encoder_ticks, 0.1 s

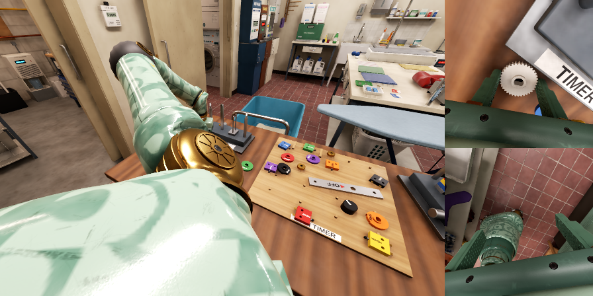R joints 115 60 -95 114 -118 116 -165, 444 -281 175, 0 0 -100, 0 -100 0, 110. L joints 65 125 -103 85 -78 62 8, 73 715 17, -1 0 -100, 97 -24 0, 56. Torso joints 289. Base. Head 83 38. Camera 96 86 476, 9 78 -62, 99 -12 0
3356,2730,968,3347,704,3371,176,110,2784,3468,876,3019,1155,2749,2141,56,289,0,0,2048,2995,2485

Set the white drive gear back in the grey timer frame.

3358,2731,969,3348,704,3372,175,110,2779,3490,909,3030,1138,2785,2131,52,288,0,0,2048,2994,2485
